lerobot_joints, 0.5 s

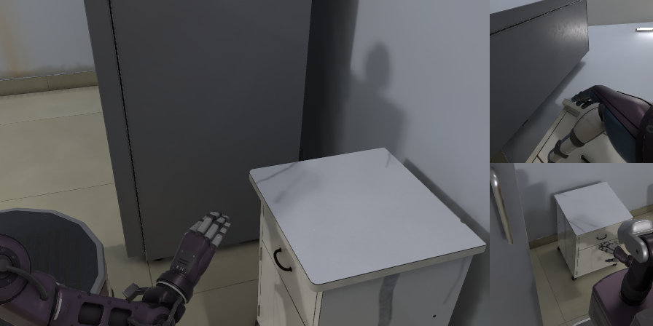R joints 11 41 -44 60 11 61 30, 465 -193 89, 65 63 -42, 30 29 91, 81, tips 13 -10 103, 18 89 104, 3 90 105, -11 90 102, -24 88 86. Torso joints 307. Camera 321 -865 708, 25 80 -55, 96 -30 1
{"j1.pos": 11.3, "j2.pos": 41.2, "j3.pos": -44.1, "j4.pos": 60.2, "j5.pos": 11.3, "j6.pos": 60.7, "j7.pos": 30.1, "grip.pos": 100, "thumb_x.pos": 12.6, "thumb_y.pos": -10.4, "thumb_z.pos": 103.3, "index_x.pos": 17.7, "index_y.pos": 89.1, "index_z.pos": 104.2, "middle_x.pos": 3.4, "middle_y.pos": 89.7, "middle_z.pos": 105.3, "ring_x.pos": -10.5, "ring_y.pos": 90.0, "ring_z.pos": 102.1, "little_x.pos": -23.6, "little_y.pos": 87.9, "little_z.pos": 85.7, "t1.pos": 307.2}

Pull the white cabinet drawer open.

{"j1.pos": 7.7, "j2.pos": 37.3, "j3.pos": -36.9, "j4.pos": 61.9, "j5.pos": 16.8, "j6.pos": 52.9, "j7.pos": 22.2, "grip.pos": 69, "thumb_x.pos": 12.7, "thumb_y.pos": 7.1, "thumb_z.pos": 104.4, "index_x.pos": 17.6, "index_y.pos": 71.6, "index_z.pos": 105.5, "middle_x.pos": 3.4, "middle_y.pos": 71.6, "middle_z.pos": 105.3, "ring_x.pos": -10.4, "ring_y.pos": 71.6, "ring_z.pos": 102.3, "little_x.pos": -22.6, "little_y.pos": 75.5, "little_z.pos": 91.2, "t1.pos": 307.2}
